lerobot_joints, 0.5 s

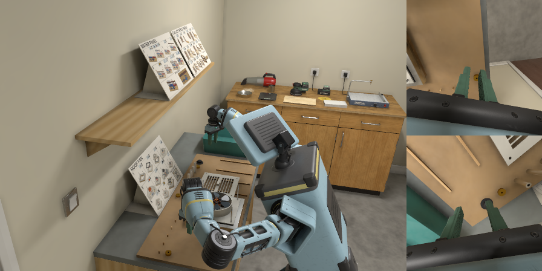R joints 123 51 -78 47 82 -104 18, 588 -548 181, 1 0 -100, 40 92 1, 44. L joints 136 60 -94 118 104 -97 42, 428 282 182, 1 1 -100, 29 96 1, 17. Torso joints 410. Base. Camera 36 1364 1141, 28 -86 -42, -95 -31 2
{"right_j1.pos": 122.8, "right_j2.pos": 51.3, "right_j3.pos": -78.2, "right_j4.pos": 46.9, "right_j5.pos": 81.7, "right_j6.pos": -104.4, "right_j7.pos": 18.4, "right_grip.pos": 40, "left_j1.pos": 136.0, "left_j2.pos": 59.7, "left_j3.pos": -93.7, "left_j4.pos": 118.2, "left_j5.pos": 104.3, "left_j6.pos": -97.4, "left_j7.pos": 42.2, "left_grip.pos": 16, "t1.pos": 409.7, "forward.pos": 0.0, "left.pos": 0.0, "turn_left.pos": 0.0}

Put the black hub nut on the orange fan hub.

{"right_j1.pos": 122.8, "right_j2.pos": 51.2, "right_j3.pos": -78.2, "right_j4.pos": 46.5, "right_j5.pos": 81.7, "right_j6.pos": -104.3, "right_j7.pos": 18.2, "right_grip.pos": 40, "left_j1.pos": 136.0, "left_j2.pos": 59.5, "left_j3.pos": -93.7, "left_j4.pos": 118.1, "left_j5.pos": 104.3, "left_j6.pos": -97.4, "left_j7.pos": 42.2, "left_grip.pos": 16, "t1.pos": 409.7, "forward.pos": -6.5, "left.pos": -50.1, "turn_left.pos": 4.4}
